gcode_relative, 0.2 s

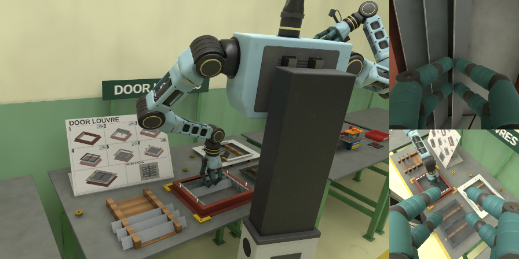R 325 -309 616, 20 73 -65, 96 -27 -1, 30, tips 19 -23 131, 19 23 131, -19 23 131, -19 -23 131. L 270 99 39, -4 -4 -100, -94 -35 5, 0, tips 18 7 130, 19 -9 132, -19 -9 132, -19 7 131. Base. Camera -759 504 685, 90 -27 -35, -26 -96 9

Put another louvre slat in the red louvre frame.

T1 G91 G1 X0.0 Y0.0 Z0.0 A0.0 B0.0 C0.0 S30.2
T2 G91 G1 X0.0 Y0.0 Z0.0 A0.0 B0.0 C0.0 S7.9
T2 M100 (thumb) 0.0 3.1 0.0
T2 M100 (index) 0.0 -1.7 -0.4
T2 M100 (middle) 0.0 -2.0 -0.3
T2 M100 (ring) 0.0 3.2 0.2
